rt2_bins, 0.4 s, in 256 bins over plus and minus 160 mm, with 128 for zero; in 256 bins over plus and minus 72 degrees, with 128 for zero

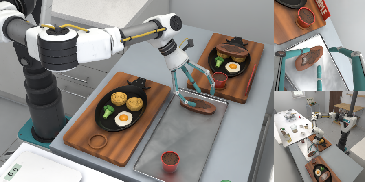R 732 -50 916, 61 0 -79, 40 -87 30, 71, tips 0 -42 200, 36 21 199, -37 21 199. Base. Camera 857 -993 1763, -27 69 -67, 93 36 0

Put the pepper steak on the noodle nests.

0 129 128 127 128 128 128 152 128 128 128 128 128 128 128 128 128 128 128 128
